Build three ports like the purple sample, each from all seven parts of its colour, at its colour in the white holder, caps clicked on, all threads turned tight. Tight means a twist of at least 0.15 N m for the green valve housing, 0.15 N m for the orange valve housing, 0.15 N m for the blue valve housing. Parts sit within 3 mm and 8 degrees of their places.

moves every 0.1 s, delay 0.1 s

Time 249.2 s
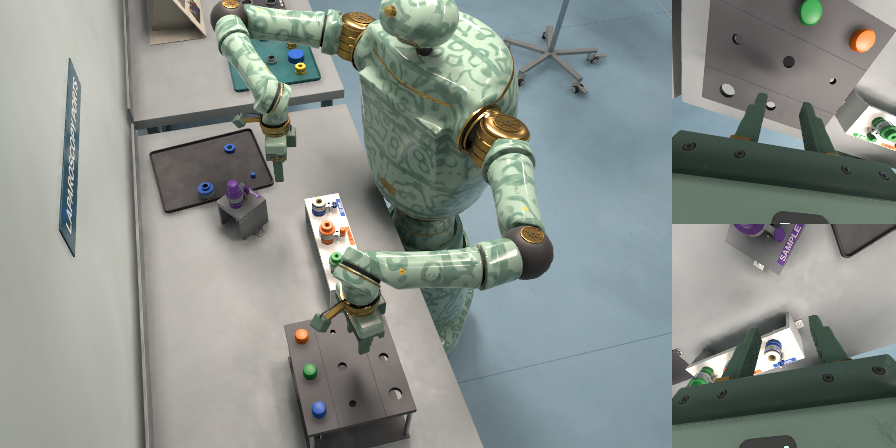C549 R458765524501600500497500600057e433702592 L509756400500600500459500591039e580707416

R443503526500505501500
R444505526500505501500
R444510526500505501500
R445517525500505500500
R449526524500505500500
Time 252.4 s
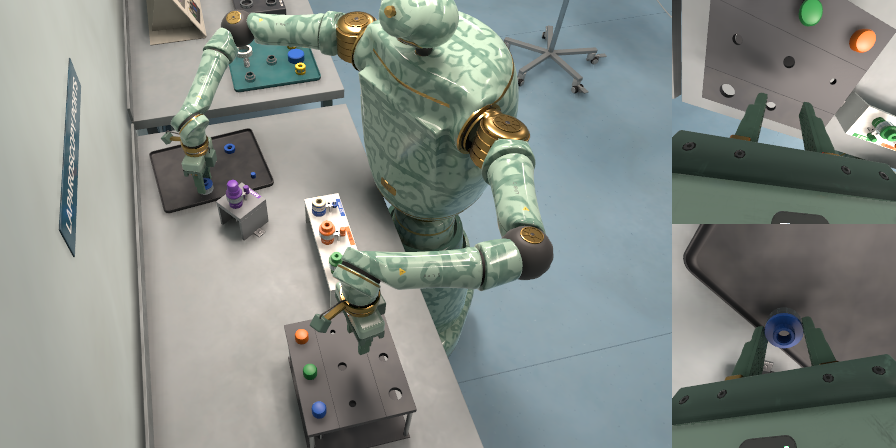C549 R408800546501600500514500599042e434718609 L509756400500600500459500591039e580707416

R501481500500500500500
hold
hold
hold
hold
B499503496
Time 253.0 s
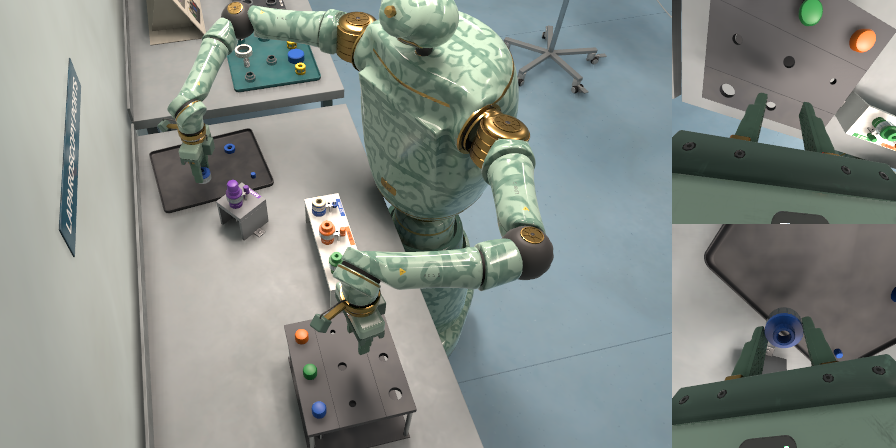C549 R408793546501600500514500599042e435716610 L509756400500600500459500591039e580707416

B497511482
B496523465
R502498500 B494533451
B493539442
B493541438
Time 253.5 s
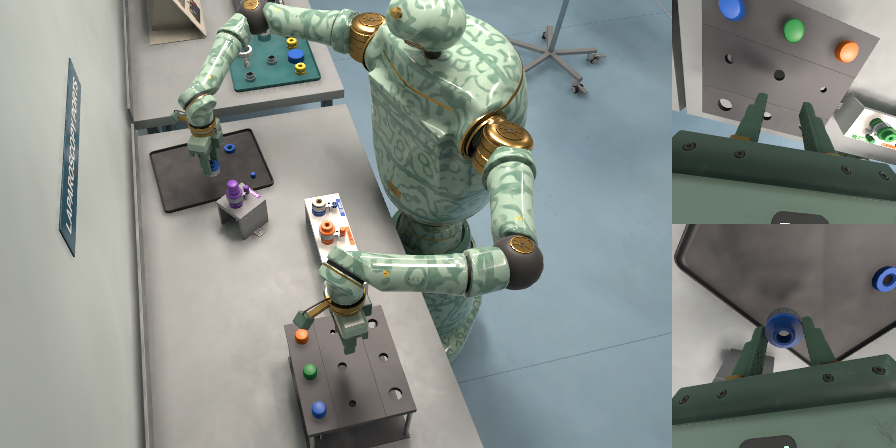C549 R417793556501600500526500597042e454716618 L500756400500600500470500596039e570707405

B493538442
B494530453
B496521468
B498509486
hold
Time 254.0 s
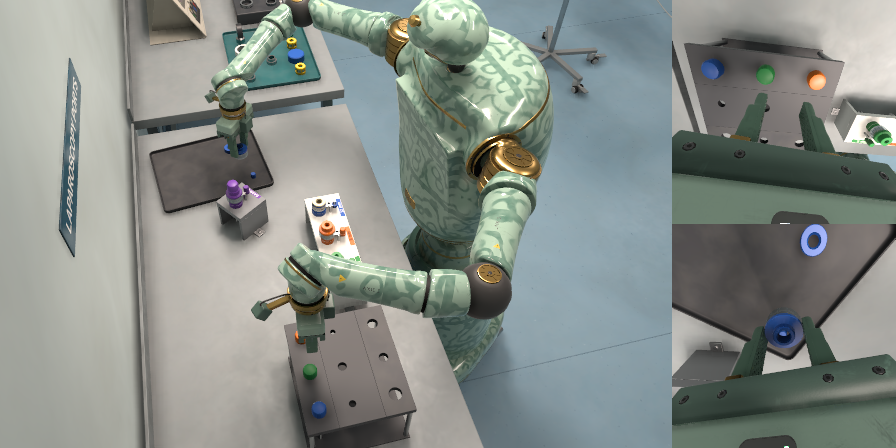C549 R432793570501600499543500590042e476716624 L486756401500600501488499599039e558707395

hold
hold
hold
R509495491500496500500
R518491481500492500500
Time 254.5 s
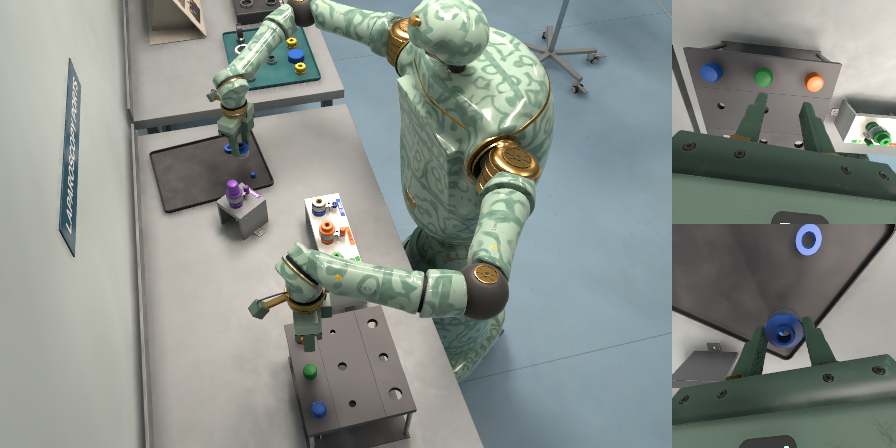C549 R432793570501600500542500591042e475716624 L486756401500600500488500599039e558707395

R527487471500487500500
R534484464500483500500
R536483461500480500500
R537483461500478499500
R537483461500477499500
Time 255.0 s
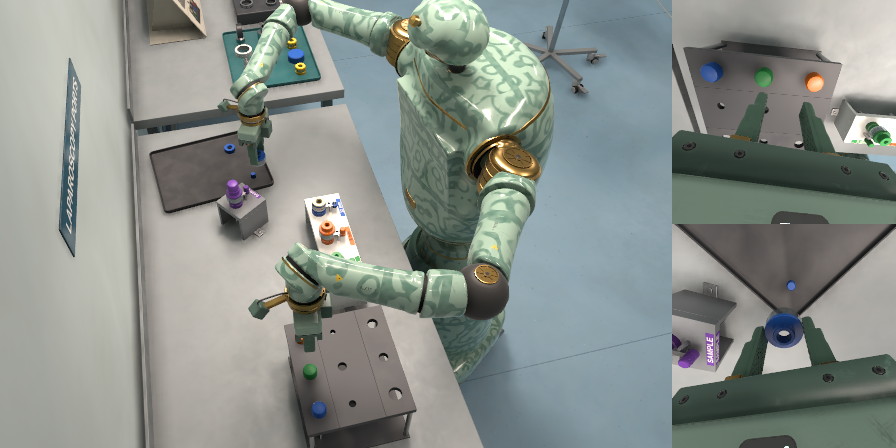C549 R449785552500600500512500599042e472711617 L486756402500600500488500599039e558707395

R536482461500477500500
R537482460500478500500
R536483461500478500500
R536483461500478499500
R536483461500479499500
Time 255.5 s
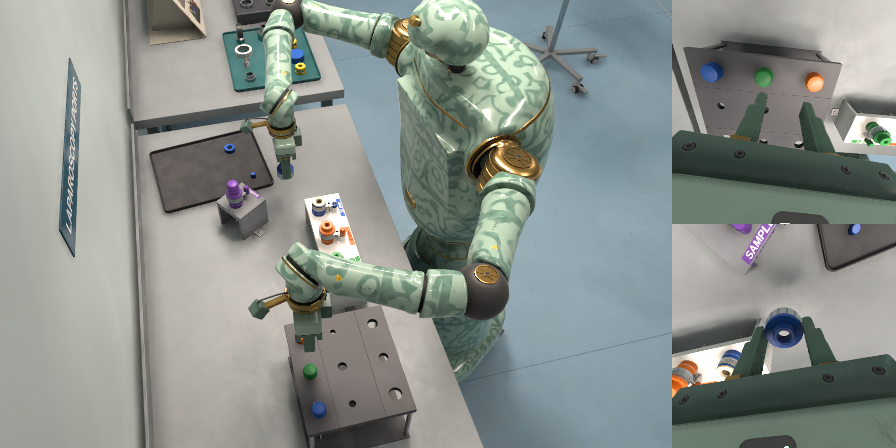C549 R471774528501600500465500594042e466705598 L486756402500600500488500599039e558707395

R536485461500480500500
R534490464500483500500
R525500473500488500500
R515509483499493500500
R507508493499497499500
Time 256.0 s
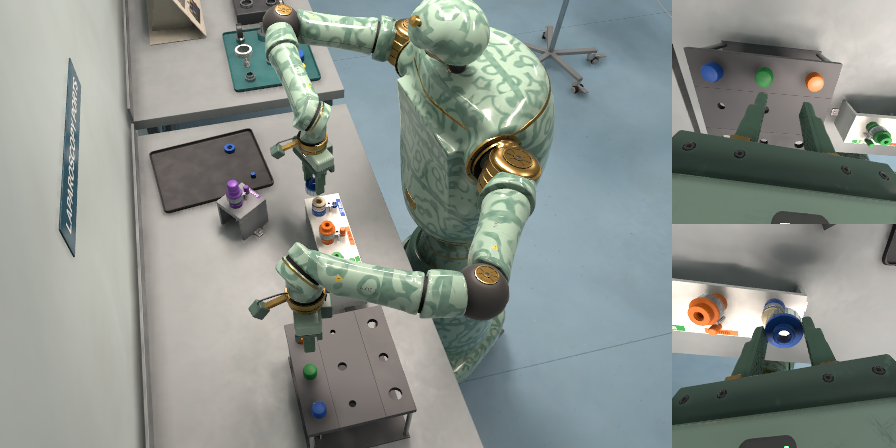C549 R486771512500600501442499581042e465703578 L486756401500600500488500599039e558707395

hold
hold
hold
R500507500
R500513500
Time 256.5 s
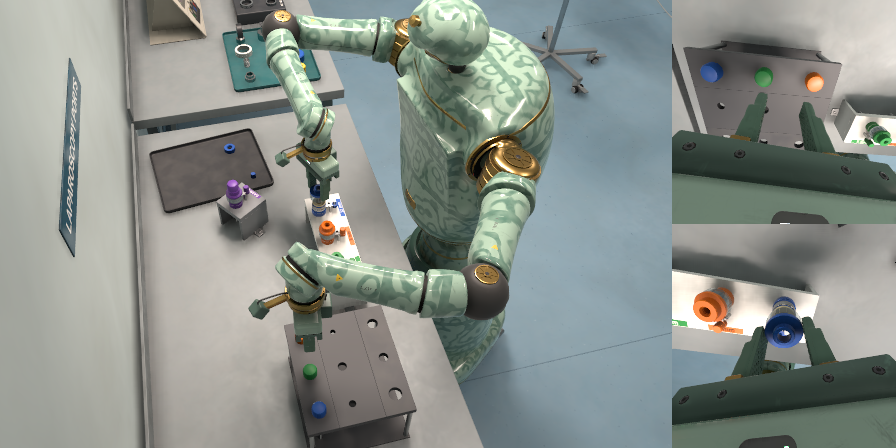C549 R487773511501600500440500580042e465704578 L486756402500600500488500599039e558707395

R500512500
R500508500
R501507501
R501507501
R500505501
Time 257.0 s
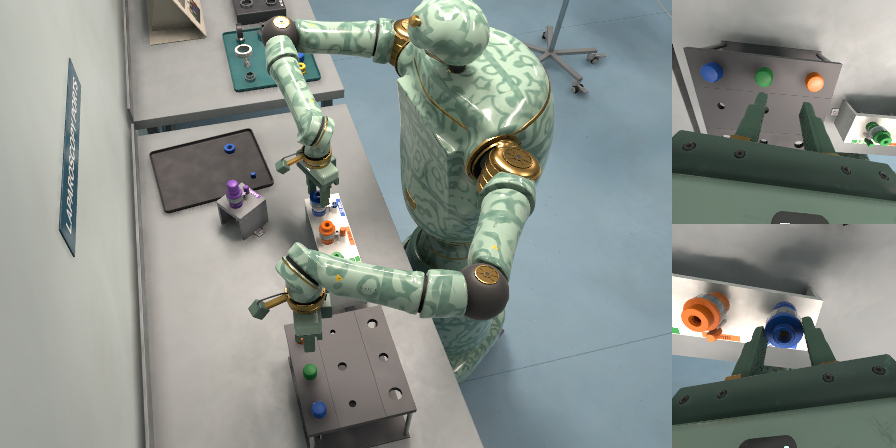C549 R487780511501600501440500580042e464707577 L486756402500600500488500599039e558707395

R500502500
R500501500
hold
hold
R500502500500515501500
R500503500500531501500
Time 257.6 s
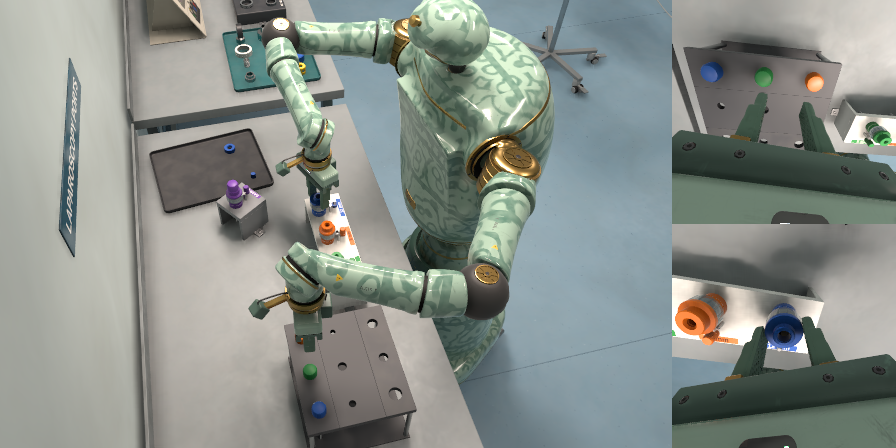C549 R487780511501600501443500582042e464708577 L486756402500600500488500599039e558707395

R500503501500543500500
R500503501500552500500
R500503501500556500500
R501503501500556500500
R501503501500557500500e500520502
